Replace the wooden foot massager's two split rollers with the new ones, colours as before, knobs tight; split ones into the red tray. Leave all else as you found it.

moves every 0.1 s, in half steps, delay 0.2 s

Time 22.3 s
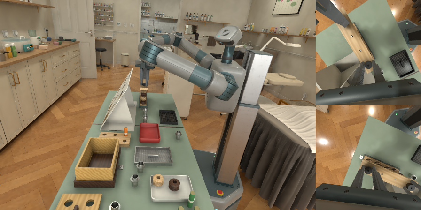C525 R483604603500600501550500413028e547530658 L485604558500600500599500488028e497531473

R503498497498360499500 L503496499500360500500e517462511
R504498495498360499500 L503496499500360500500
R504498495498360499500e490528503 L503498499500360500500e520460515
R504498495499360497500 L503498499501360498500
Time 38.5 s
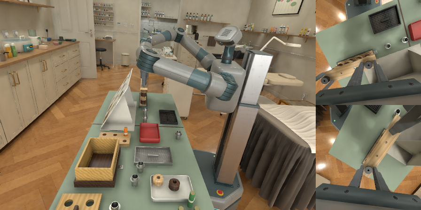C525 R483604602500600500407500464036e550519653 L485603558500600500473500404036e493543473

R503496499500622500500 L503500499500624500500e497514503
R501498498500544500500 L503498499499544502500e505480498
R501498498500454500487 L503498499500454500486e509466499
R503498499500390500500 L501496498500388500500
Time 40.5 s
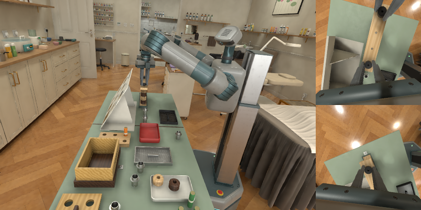C525 R483603603500600501596500472028e546536660 L485603558500600500580500560028e502520476

R504498495499360497500 L503498499502362501500e526456521
R504498495499360497500 L503498499502360501500
R504498495499360497500e490524498 L503498499502360501500e533456526
R504498495501360498500 L503498499500360500500
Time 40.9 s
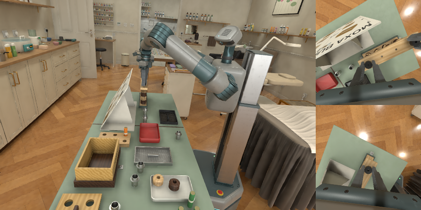C525 R483603603500600500584500555028e545540661 L485603558500600500507500600028e507512479

R504498495501360498500 L501498498500360500500e538456535
R504498495501360498500 L501498498500360500500
R503500497501362498500 L501498498500362500500e541456543
R503500497499362497500 L501498498500362500500
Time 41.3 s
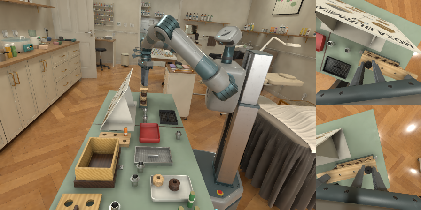C525 R483603603500600500514500599028e544544661 L485603558500600500429500570028e514503484

R503494497500394500500 L501494498502394501500
R503488499500440500500 L501488498501440503500
R503488499 L501486498e502500501
Re500492496 Le493506497
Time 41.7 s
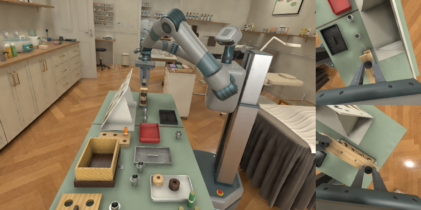C525 R483603602500600500449500586028e543547662 L485603558500600500401500511028e520497489

R503496497
hold
hold
R503490499 L503490499
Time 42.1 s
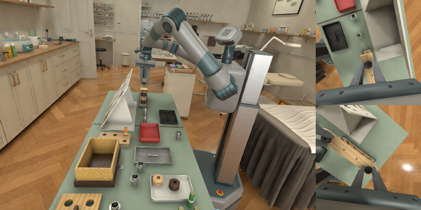C525 R483602602500600500448500585028e543546661 L485602558499600500400499509028e520497489

R507482499500504500500 L505482498500504500500e489510489
R535476495500518500500 L526474495500520500500e487510473
R567480490500534500500 L551476493500538500500e490504466
R591504488500550500500 L577492490500562500500e497500466
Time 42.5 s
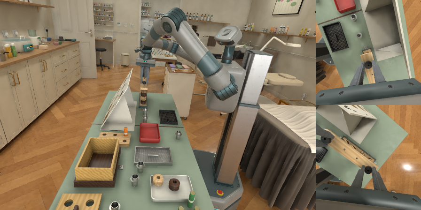C525 R485600602500600500451500587028e544544662 L486600558499600500401499513028e519497486

R600536487500560500500 L591512489500578500500e492506473
R582580490499566497500 L582544490499586497500e476524484
R559610492499568497500 L561570493499588497500
R540630492499568497500 L539594494499588497500
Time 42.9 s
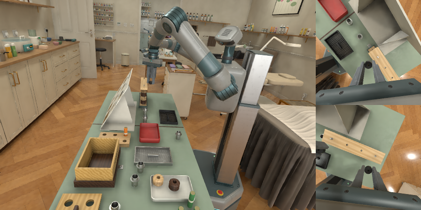C525 R499602601499600500477499597028e550543667 L498600556499600500412499547028e520496482

R535632493498566499500 L526606495501590498500
R530630495498558499500e497564512 L520610498500590500500e442578515
R524624495500546500500e497562507 L520612498500586500500e447578519
R514600497500528500500e495552502 L516614498500574500500e454576529
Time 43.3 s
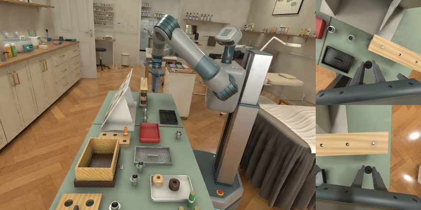C525 R507628600501600500523500597028e551555672 L505619556500600500456500590028e509509482

R508570497 L512610498500558500500e458576528
R503538497 L508590497502536501500e469560524
R503518499 L505564498
R503506499 L501536498
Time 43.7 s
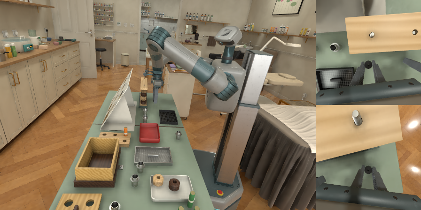C525 R508642600501600500534500594028e550562672 L507637556500600500491500600028e503519486

L501520498
hold
hold
R501498498
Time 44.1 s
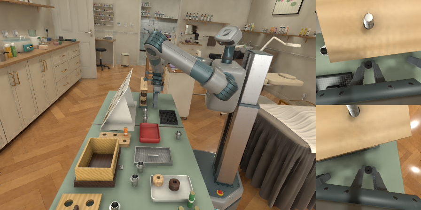C525 R508644600501600500534500594028e550563672 L508644556500600500495500600028e501524488

L501498498
hold
hold
hold
R501498498500500500517 L501498498500500500517
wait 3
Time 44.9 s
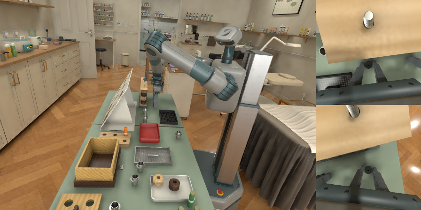C525 R508644600501600500534500594045e550563672 L508644556500600500495500600045e501524488

R503486499 L503488499
R503466499 L503468499
R501436498500506500500 L504440491500506500500
R502408496500518500500 L506414474500518500500
R502388496502532501525 L510402454500534500511
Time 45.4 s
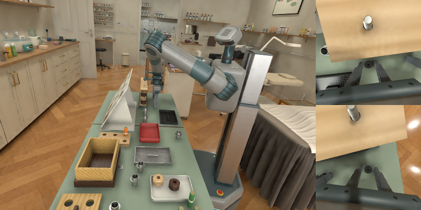C525 R508641600501600500534500594045e551561672 L508641556500600501495499600045e502522486

R502378496502546501500e511430494 L515402437500548500500e521460411
R502376496500554500500e511426489 L517408427500558500500
R499376497500560500500e512424487 L519410421500562500500
R488384487500562500500e501430477 L519410421498564499500
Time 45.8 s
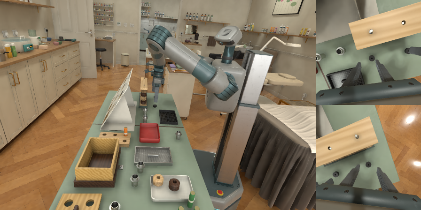C525 R508624600500600500549500587070e552553672 L509626550500600501512499599056e504516476

R472400467501562498500e481434458 L519410421497564501500
R454426444501562498500 L516420429497558501500
R438452425500562500500 L513434441498548499500
R428472412500562500500 L510456459498532499500
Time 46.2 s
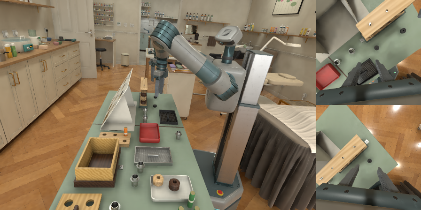C525 R505602596500600500581500559070e551537665 L512608535499600501553500585056e511510452

R422482410500562500500 L506476479498518499500
R427496414500556500500
R437518427501548503500e447496418
R455538447501534503500e461510443
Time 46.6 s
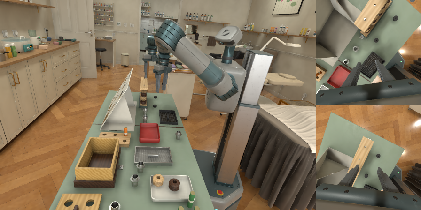C525 R492597582501600500597499524070e539532649 L514601528499600501568500573056e513510446

R477552471e475522472
R493556491499508502500e484530496
R500552500e491530507 L502498501
R502540501e493524506
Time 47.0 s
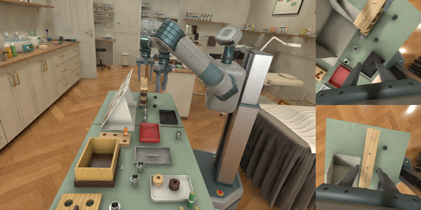C525 R485602573501600501600499506070e534533641 L514601528500600500568500573056e513510446

hold
R502506501499498502500
hold
R502498501
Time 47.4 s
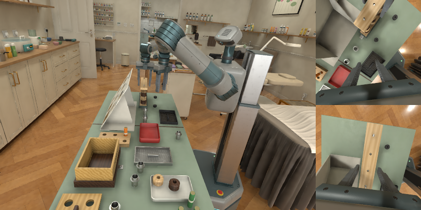C525 R485610573501600500600499504070e533537642 L514601528500600500568500573056e513510446

hold
hold
R503498499500500500470
hold
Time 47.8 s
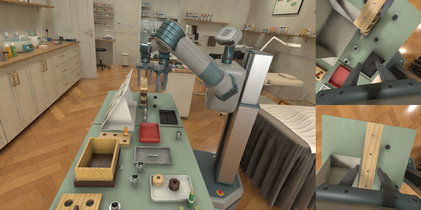C525 R485610573500600500600500505070e533537643 L514601528500600500568500573056e513510446

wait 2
R502496501
R502486501
R502472501
R502454501
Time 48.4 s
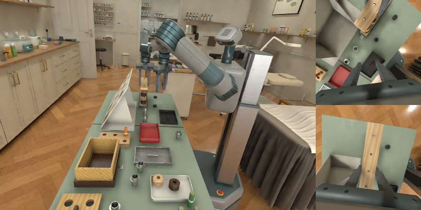C525 R485610573500600500600500505049e533537643 L514601528500600500568500573056e513510446

R507446503
R526446515
R553456530
R578472547
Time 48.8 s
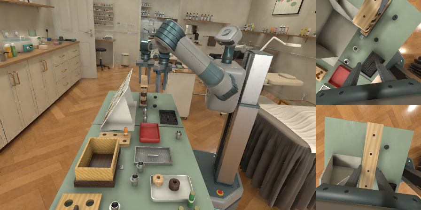C525 R485604573500600500600500505049e534534642 L514601528500600500568500573056e513510446

R595488558e559488574 L500498506
R604500564 L481494525
R605502565 L457490547
R607504565 L432486572500498500500
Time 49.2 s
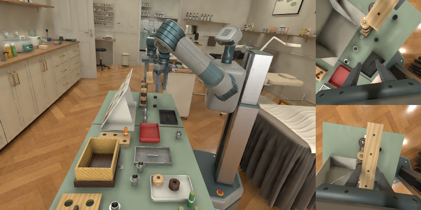C525 R496599580499600500600501505049e542531652 L514601528500600500568500573056e513510446

R607504567 L417484587e472512584
R607504565 L411482596e472512595
R607504565 L411484596e475516598
R606504563 L418500590e472528595
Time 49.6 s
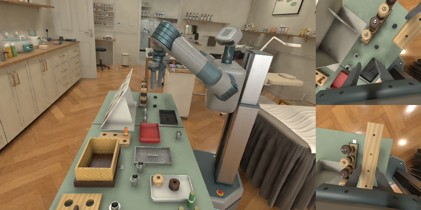C525 R514599591499600500600501505049e555531666 L503599539500600500568500574056e509512456

R604504562 L428526576e472538586
R589502551 L452564549e471546560
R570502541 L476594522e471552534
R543500522 L494614504e471558518
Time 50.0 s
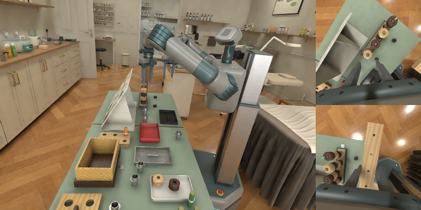C525 R533600603499600500600501505049e571534679 L488599555501600500567500574056e504516473

L499614497e471558512
L502598496e476550512
L501576498e481542510
L503544497e489526506
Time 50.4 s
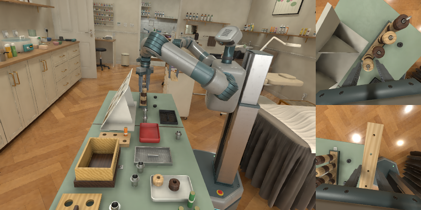C525 R542601608500600500600500505049e579536684 L485620558500600500567500574056e498527478

L503518499
hold
hold
hold
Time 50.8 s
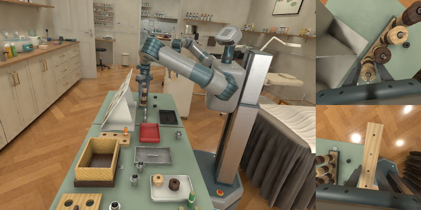C525 R542601609500600500600500505049e579536684 L485628558500600500568500574056e497530479

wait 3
L502498496
hold
hold
L501498498
hold
L501498498500498500477
hold
hold
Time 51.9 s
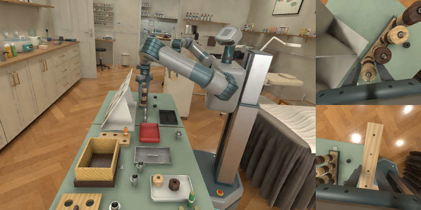C525 R542601609500600500600500505049e579536684 L485628558500600500568500574055e497530479

hold
L501494498
L501468498500502500490
L501436498
R501496498 L503402497e520456489
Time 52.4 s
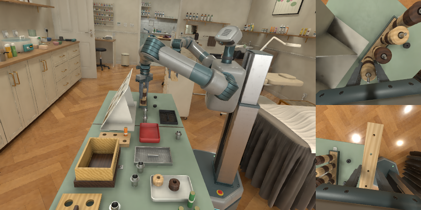C525 R542601609500600500600500505049e579536684 L485627558500600500567500574040e497530479

L503382497e526446489
L503370499e530442491
L503374493e529448488
L507400466e525458465
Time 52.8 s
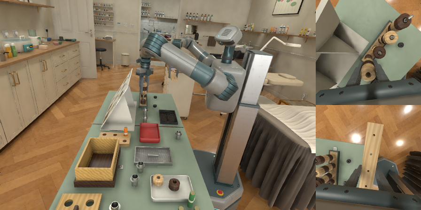C525 R542601609500600500600500505049e579536684 L485613558500600500568500574040e500523477

L512434434e520472435
L516474403500502500500e514490407
L519504385500504500500e512504392
L519528378e511514388
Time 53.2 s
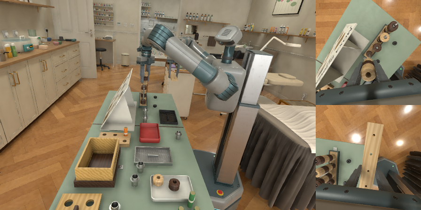C525 R542601609500600500600500505049e579536684 L486594551499600500568500574040e506514466

L521538379499504497500e511522388
L521546381499504497500e514530391
L520548383498504499500e516536392
L520550383498504499500e522538394
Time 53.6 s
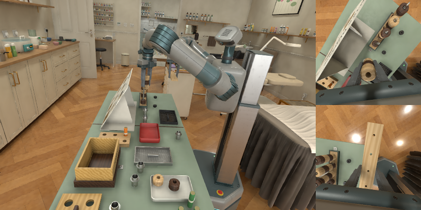C525 R541601609500600500600500505049e579536684 L489599530499600501569500572040e508517445

L522550384500504500500e525542396
L522550384500504500500e532546396
L521550385500504500500e536550396
L519550385498504499500e541554400
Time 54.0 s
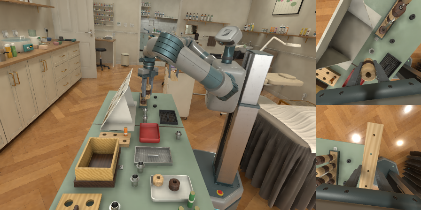C525 R541601608500600500600500505049e579536684 L492608510500600501571500570040e513524426

L519550385498504499500e547556400
L519550385498504499500e553560403
L519548389e557560407
L518542404498504499500
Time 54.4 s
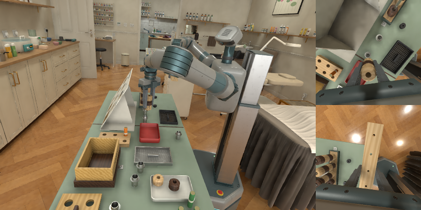C525 R541601608500600500600500505049e579536684 L495616492500600501573500569040e519531412

L516534424
L509518456e526534463
L506508481e509522484
Le499510497
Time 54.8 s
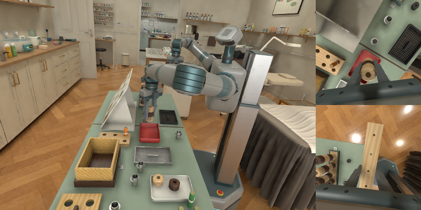C525 R541601608500600500600500505049e579536684 L498625473500600501574499567040e531543395

hold
hold
R503498499
hold
